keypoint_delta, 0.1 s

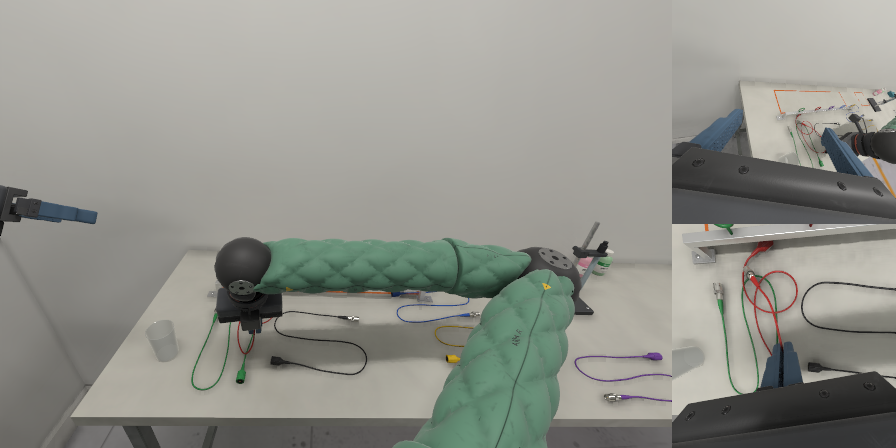R -139 494 433, -6 96 27, 98 1 21, 3. L -442 265 454, 48 56 68, 88 -25 -41, 110. Camera 554, 3 49 87, 100 -5 0

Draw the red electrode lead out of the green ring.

R477509487503500501513500498 L500500500500499501499499501
